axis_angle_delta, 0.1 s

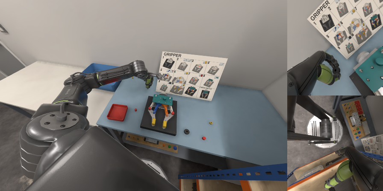R 1 -251 756, -43 -49 -76, 48 59 -65, 96, tips 15 -12 123, 21 106 124, 4 106 125, -13 107 122, -28 104 102. L 516 282 962, 1 -1 -100, -99 -16 -1, 20, tips 16 -28 124, 24 -61 125, 6 -64 125, -10 -43 56, -22 -42 51. Base. Head 33 49. Camera 85 44 1424, 55 36 -76, 55 -84 0

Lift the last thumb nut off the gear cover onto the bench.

right position: 0.0 0.0 0.0; rotation: 0.95 0.30 0.06 0.1
left position: 1.4 4.7 -1.3; rotation: -0.06 -0.99 0.12 0.2; gripper: 0.5; thumb: 0.1 -1.5 -0.4; index: -0.1 0.6 -0.2; middle: 0.0 1.0 -0.4; ring: 0.0 0.0 0.0; little: 0.0 0.0 0.0
base: 0.0 0.0 0.0
head: -0.1 0.0
